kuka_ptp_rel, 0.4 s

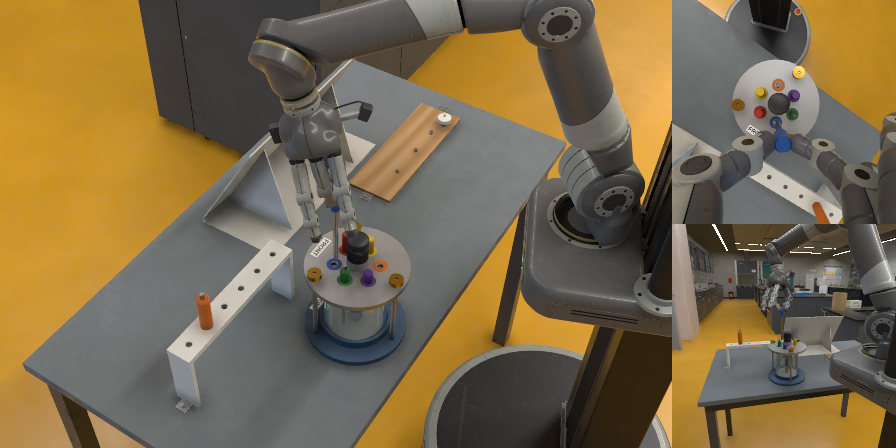R joints -21 17 -9 90 -27 108 -124, 503 136 371, -29 3 -96, -17 98 8, 12, tips 0 -20 175, 30 105 172, 0 15 177, -30 95 176. Torso joints 750. Base. Camera 291 1197 1431, 13 -67 -73, -98 -19 0

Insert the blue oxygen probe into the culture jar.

PTP_REL {A1 0.27, A2 0.74, A3 0.04, A4 1.78, A5 1.70, A6 -3.44, A7 1.11}
GRIP(0.1)
